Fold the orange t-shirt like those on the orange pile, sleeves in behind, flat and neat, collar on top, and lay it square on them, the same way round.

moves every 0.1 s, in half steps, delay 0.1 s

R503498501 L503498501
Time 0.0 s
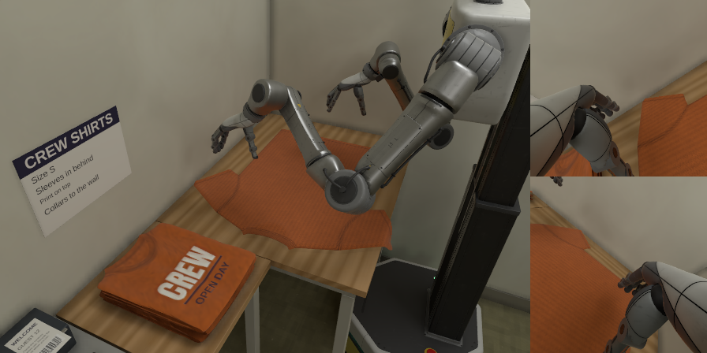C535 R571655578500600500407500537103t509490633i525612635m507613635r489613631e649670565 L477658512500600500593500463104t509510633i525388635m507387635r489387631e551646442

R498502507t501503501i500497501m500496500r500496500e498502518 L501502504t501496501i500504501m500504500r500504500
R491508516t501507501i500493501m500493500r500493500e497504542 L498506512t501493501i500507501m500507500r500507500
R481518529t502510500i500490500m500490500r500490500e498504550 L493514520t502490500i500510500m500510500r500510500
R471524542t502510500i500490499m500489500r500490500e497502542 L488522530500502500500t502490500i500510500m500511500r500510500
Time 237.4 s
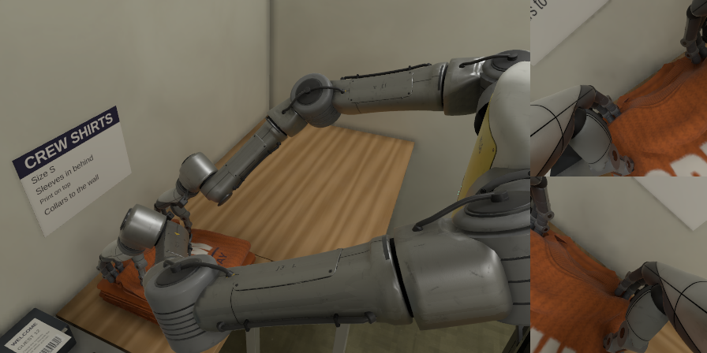C535 R433695464507600498407508536064t512510634i525591636m506591635r489592631e530597465 L415694418507600497592492461064t512489634i525409636m507409635r489408631e476613335

R506500499m501500500
L502500499i500500499
hold
Ri499500500 L504500498m500500501
L504500498
Lm500501501
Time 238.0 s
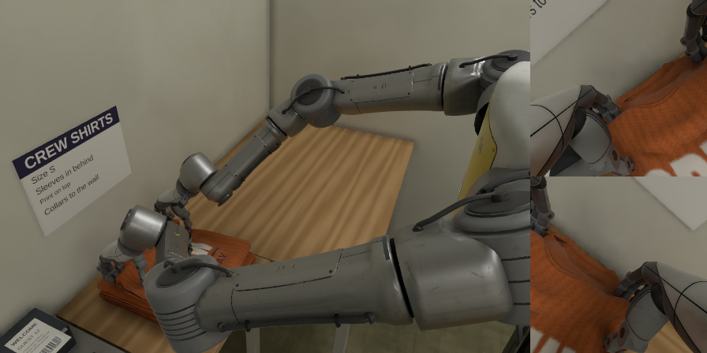C535 R433695464507600498407507536064t512510634i525591635m507591635r489592631e531597465 L415694418507600497592492461064t512489634i525409635m507408635r489408631e476613335

hold
Rm500501500
Rt500499500i500502500m499503500r500502500 Lt500502499i499498500m499498500r500498500
R504502498t499495500i500506500m499507500r500506500 L500500500t499505499i499494500m499494500r500494500
R500502500t499492500i500511499m500511500r500509500 L498500501t499509500i499489500m499489500r500491500
R499500503t498490500i501515499m500515500r500510500 L496500502t498510500i500485500m500485500r500490500
R499500503t498489499i501517498m500518499r500510500 L496502502t498511500m500482499r500490500
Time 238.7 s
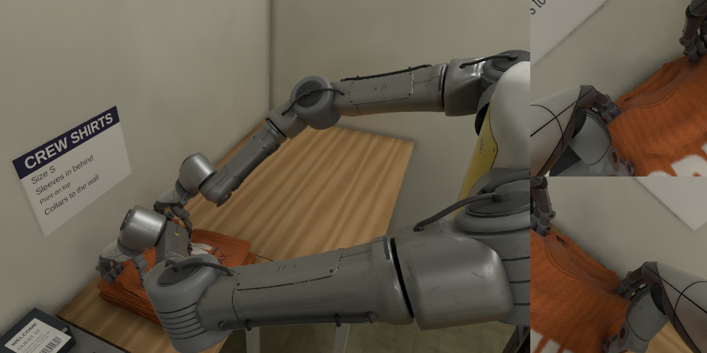C535 R432695464507600498407508536082t511503634i525602635m506601635r489601631e530598463 L414695418507600497592492460083t511498634i524397635m506399635r489399631e477613336

R498498501t498489500i500513499m500518499r500510500 L496500502t498511500i501492500m501482498r500491500
R500498500t499491499i500506500m500516498r500509500 L498498501t499510499m501484498r500492500
R502498499m500502500r500506500 L498498501t499507499i500497500m501493500r500494500
R501500502i500498501m500495501 L498500501m500504501
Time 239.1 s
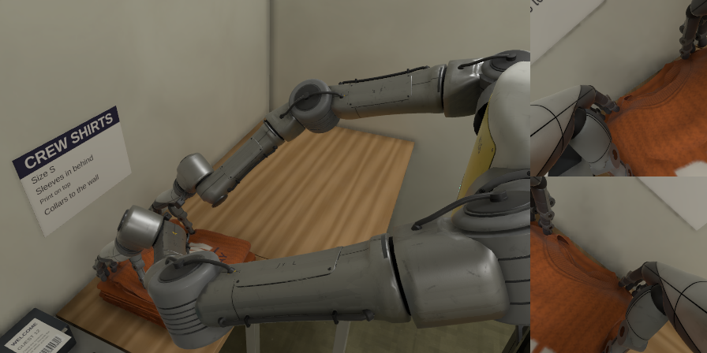C535 R431696465507600497407508536103t509491633i525614634m506620634r489612631e530599461 L413695419507600497592492461104t509510633i525389635m507379634r488388631e477613337

R501498502m500493502 L499500503t500501500m500508502
R501498502t500499500m500496501 L498498501t500499500m500506501
R502500499 L496498502
R502502499 L496500502m500501500
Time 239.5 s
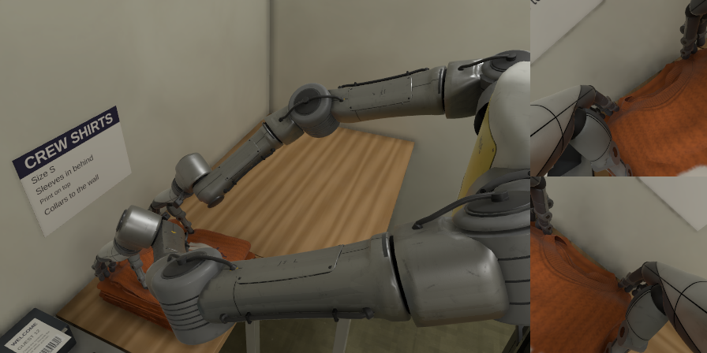C535 R430696466507600497407508536103t509489633i525613635m506613635r489613631e529601458 L412696419507600497592492460104t509511632i525388635m507387635r488387631e478613339

R503500501 L496500502
R503500501 L498500501
R503500501 L499500503
R502500499 L498500501
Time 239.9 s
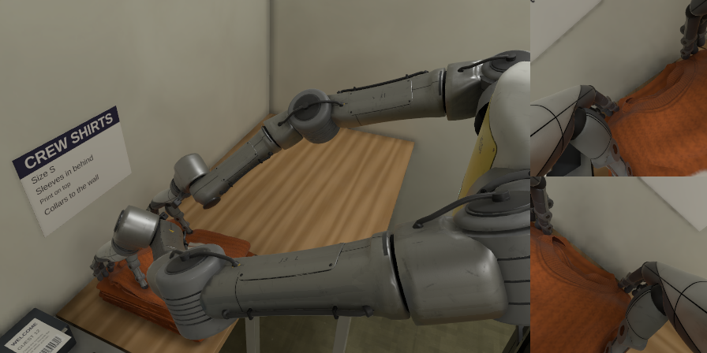C535 R428697466507600498407507536103t509489633i525613635m506612635r489613631e529603455 L411696420507600497592492461104t509511632i525388635m507387635r488387631e478613341

L500500500
L502500499
Rt500501500m501502500 L502500499t500499501
L502500499t500498501
